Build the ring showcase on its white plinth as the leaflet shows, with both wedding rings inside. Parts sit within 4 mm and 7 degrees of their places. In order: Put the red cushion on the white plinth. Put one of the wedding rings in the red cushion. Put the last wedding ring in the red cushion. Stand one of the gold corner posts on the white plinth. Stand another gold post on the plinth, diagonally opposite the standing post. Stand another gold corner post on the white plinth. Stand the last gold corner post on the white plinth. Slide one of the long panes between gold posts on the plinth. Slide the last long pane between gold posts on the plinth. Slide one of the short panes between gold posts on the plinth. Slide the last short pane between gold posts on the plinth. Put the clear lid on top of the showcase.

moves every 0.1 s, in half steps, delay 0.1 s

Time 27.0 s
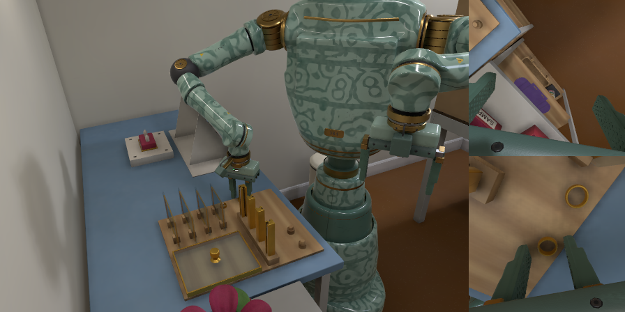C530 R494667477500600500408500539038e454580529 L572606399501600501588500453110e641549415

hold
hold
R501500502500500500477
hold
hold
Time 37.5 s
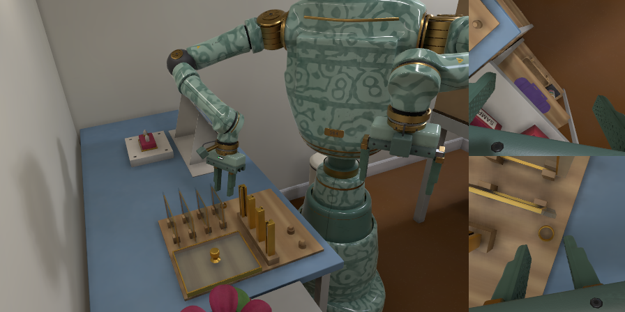C530 R481658472488598484420500561038e450575537 L572606399501600501588500453110e641549415

R497540493
R497540493
R498534494e504512490
R498524494497500499500
hold
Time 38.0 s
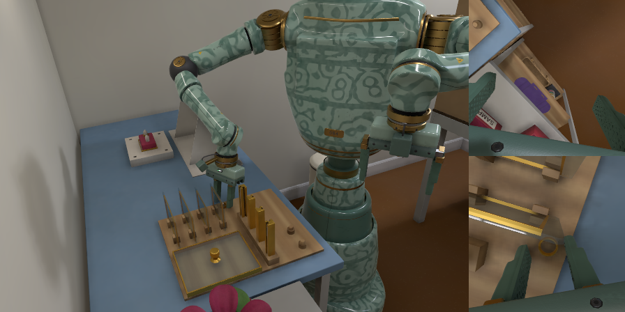C530 R480668469488598484421501561038e452580534 L572606399501600501588500452110e641549415

R498502501500500500500
hold
R501500502500500500477
hold
hold
R500498500
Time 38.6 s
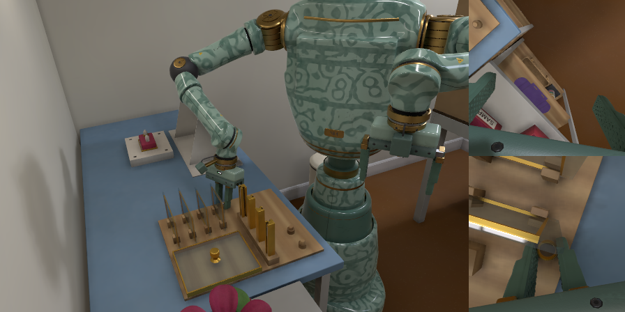C530 R480669469489598483421501561021e452580534 L572606399501600501588500453110e641549415

hold
R500498500500500500491
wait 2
R503476501
R503450501
R500422500500498500500
R501404502500496500500
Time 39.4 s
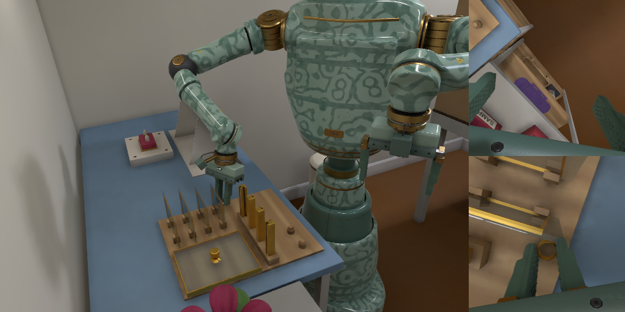C530 R480663469489598483421502561021e451578535 L572606399501600501588500452110e641549415

R494398502500492500500
R486406503502490499500
R469422508502490499500
R452440510500488500500
R434462513500488500500e493470548
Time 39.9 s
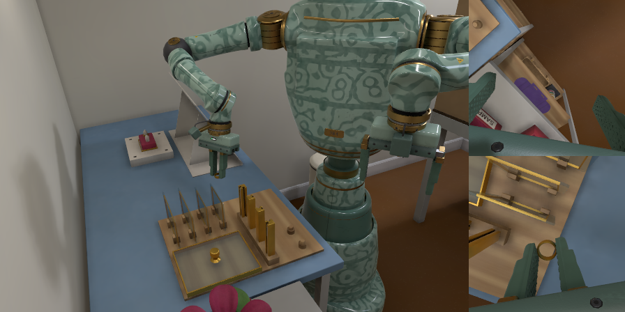C530 R477640470490598482417502556021e448566542 L572606399501600501588500453110e641549415

R419480517500488500500e496474549
R403494521500486500500
R394502527500484500500
R394506538501484502500
R398508547501484502500
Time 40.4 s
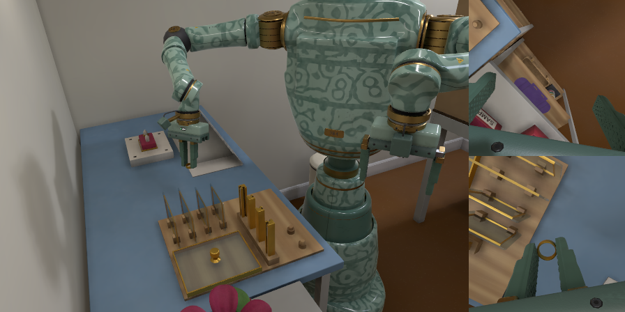C530 R457635474492598482411502546021e447561555 L572606399501600501588500453110e641549415

R406510561499482503500
R412510572498482501500
R422508580500484500500
R426508585501484502500
R429510586501482502500
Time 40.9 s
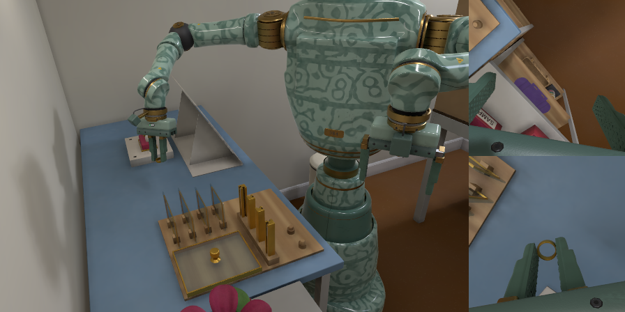C530 R430637491495598480405502531021e449560569 L572606399501600501588500452110e641549415

R430510588500482500500
R430508590500484500500
R436510592501484502500
R443508596501484502500
R453508603501482502500
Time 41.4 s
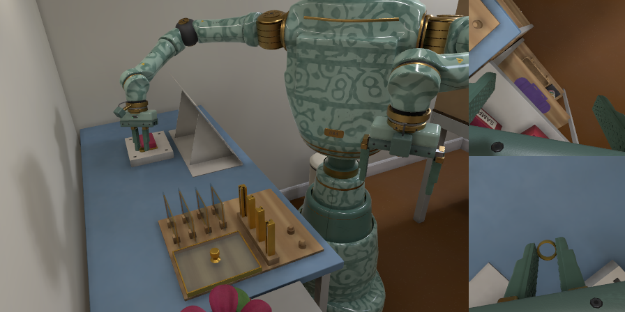C530 R411640514498598480401501516021e453559580 L572606399501600501588500452110e641549415

R467508606500482500500
R480510611500484500500
R489508614500486500500
R497506611501486502500e526496543 Le498500501
R501508605502490499500
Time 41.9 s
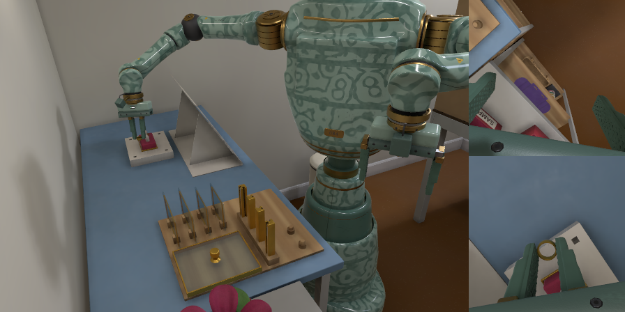C530 R403643543501598480400501501021e458556590 L572606399501600501588500452110e641549415

R502512592500494500500
R500518565
R500522532
R500516511
hold
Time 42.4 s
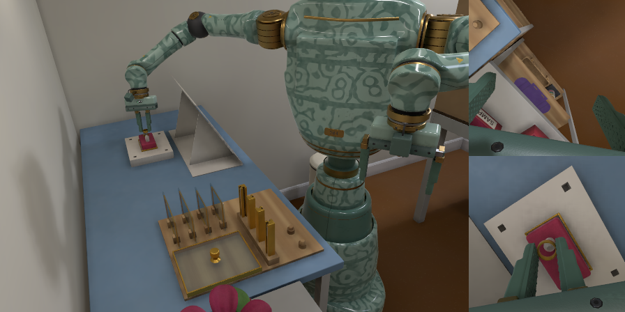C530 R403646563502598480400501496021e462556596 L572606399501600501588500453110e641549415

hold
hold
R500510500
R501524502
R501530502
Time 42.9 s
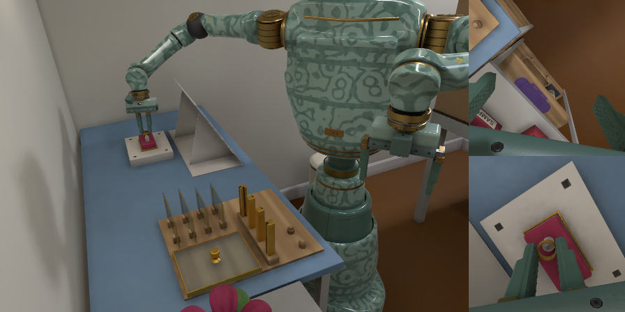C530 R403649563502598480400501496021e461557595 L572606399501600501588500452110e641549415

R501530502
R503526501
R500520500
R500510500
hold
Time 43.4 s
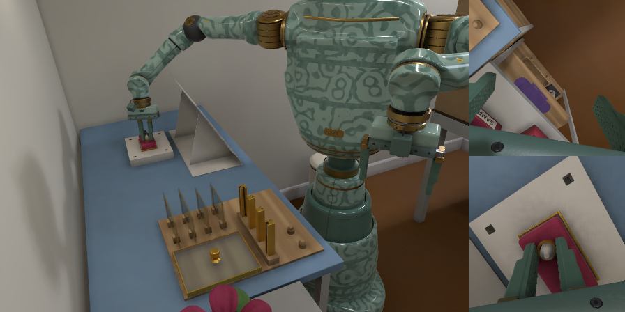C530 R403656564502598480400501496021e459558592 L572606399501600501588500452110e641549415

hold
hold
R500500500500500500517
hold
hold
hold
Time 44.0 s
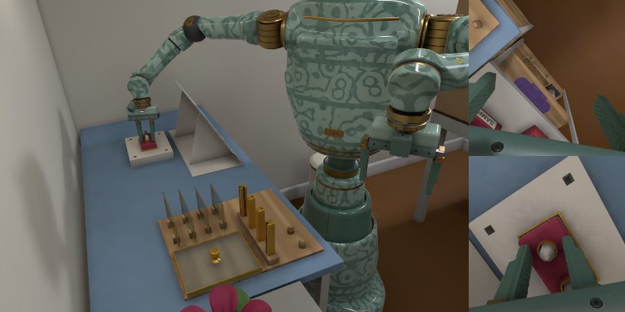C530 R403656564502598481400501496038e458559591 L572606399501600501588500453110e641549415

R503486501
R502466499
R501452493
R503450480
R505460453
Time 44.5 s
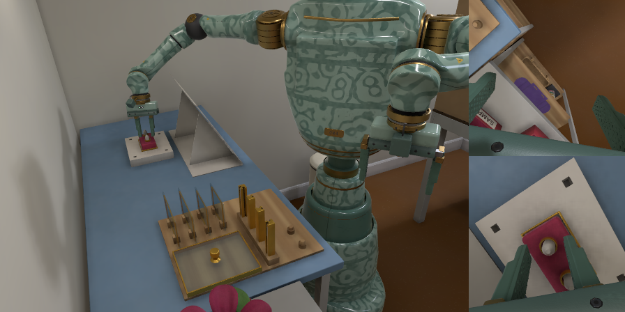C530 R403652563501598481400501496038e461557594 L572606399501600501588500452110e641549415

R508474422502498499500
R509484399504494499500
R510488390504492499500
R514490389503492501500
R518490387503492501500
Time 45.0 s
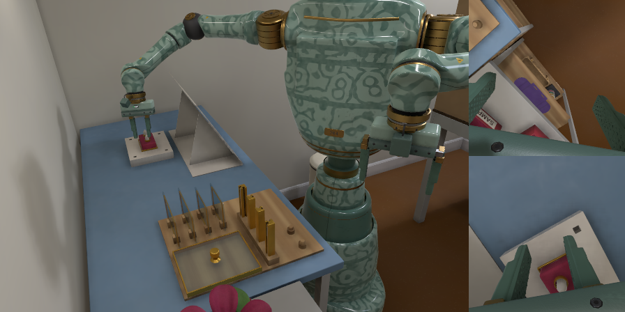C530 R405644542503598482400501493038e457557590 L572606399501600501588500453110e641549415

R526490393504492500500
R536490395504492500500
R548488399504492500500
R559488405504492500500
R567488409504492500500
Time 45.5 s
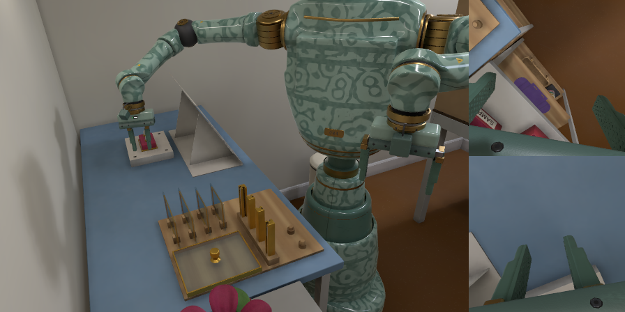C530 R413641514503599486401501486038e452560577 L572606399501600501588500452110e641549415

R571488414504492500500e485496452
R572488415504492500500e486498443
R571488414504492500500e488502438
R574490415504490500500e490502431
R574488415503490501500
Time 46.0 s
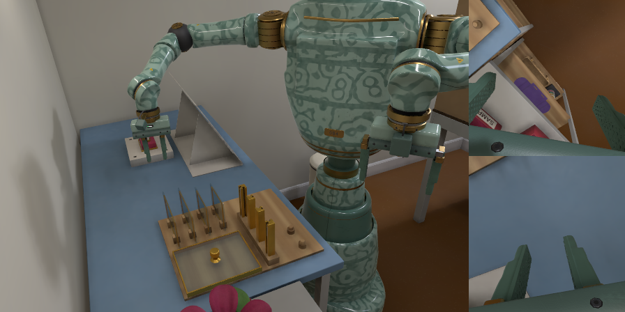C530 R431638490503600491402501479038e448560563 L572606399501600501588500453110e641549415

R574488417503492501500
R577488418504492500500
R583490428504492500500
R591490436504492500500
R597490446504492500500
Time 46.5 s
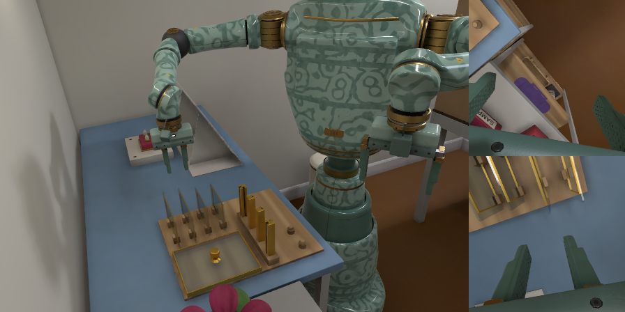C530 R449636471503600495404501472038e447561542 L572606399501600501588500453110e641549415

R603488455503490501500
R607488462503492501500
R610490467503492501500
R605492471503494501500e525496432
R597494472502496499500e526496436
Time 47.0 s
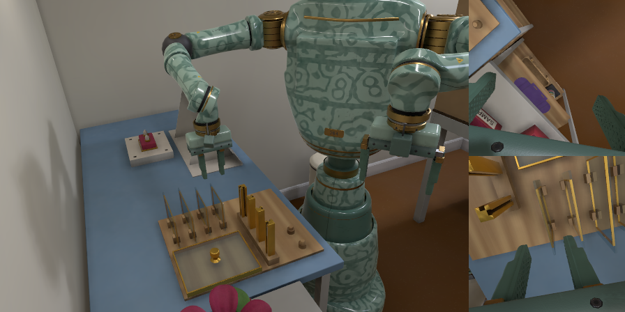C530 R479633457502600499407501464038e451561524 L572606399501600501588500452110e641549415

R576500480
R545512489
R520514496
R506510500500500500500
hold
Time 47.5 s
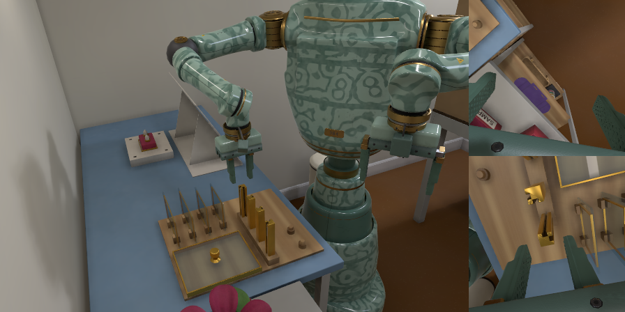C530 R496634452502600500407501462038e456562513 L572606399501600501588500452110e641549415

hold
hold
R501518502
R501538502503500501500
R501552502
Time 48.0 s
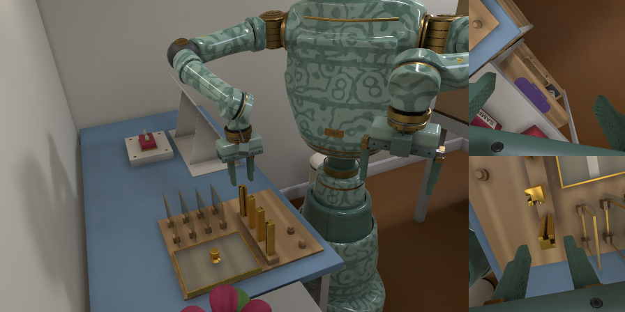C530 R496637452501600500407501462038e457563513 L572606399501600501588500452110e641549415

R500554500
R501546502
R501530502
R501514502
hold
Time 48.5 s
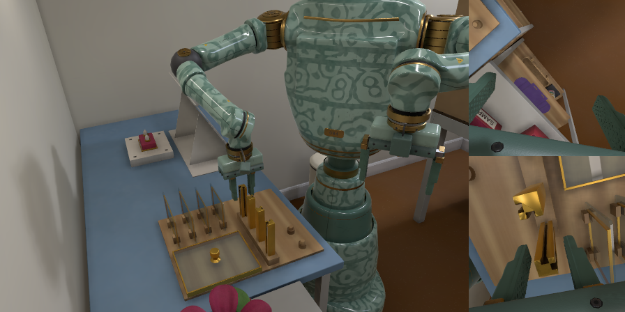C530 R496648453501600501407501462038e459569511 L572606399501600501588500453110e641549415

R500500500500502500500
R500500500500502500462
hold
hold
hold
